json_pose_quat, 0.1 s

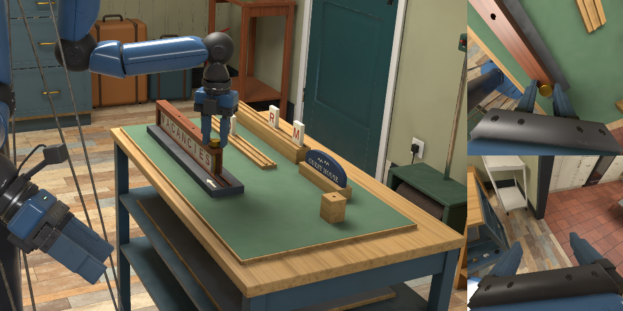R 402 -439 223, 80 12 -58, 34 -90 28, 94. L 332 304 125, 0 0 -100, 100 -3 0, 34. Base. Camera 793 -1176 720, -25 89 -38, 96 29 4
{"right": {"position": [0.402, -0.439, 0.223], "rotation": [0.044, 0.862, 0.221, 0.454], "gripper": 0.094}, "left": {"position": [0.332, 0.304, 0.125], "rotation": [0.002, 0.718, 0.696, 0.001], "gripper": 0.034}, "base": [0.000, 0.000, 0.000]}

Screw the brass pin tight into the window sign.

{"left": {"rotation": [0.001, 0.536, 0.844, 0.001]}}
